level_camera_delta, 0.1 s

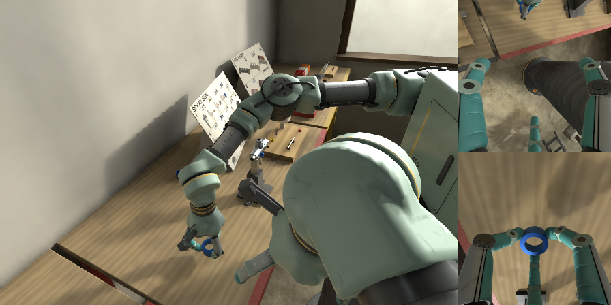R -86 604 432, 0 100 0, -53 0 85, 37, tips 0 -27 146, 23 13 146, -22 13 146. L 76 353 230, -2 92 39, 21 -37 90, 142, tips 0 82 147, 71 -41 147, -71 -41 147. Base. Camera 644, -3 57 82, 100 6 0

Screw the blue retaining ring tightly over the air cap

R498491507500500500485t500508497i490494496m510494496 L500500500 B500500500
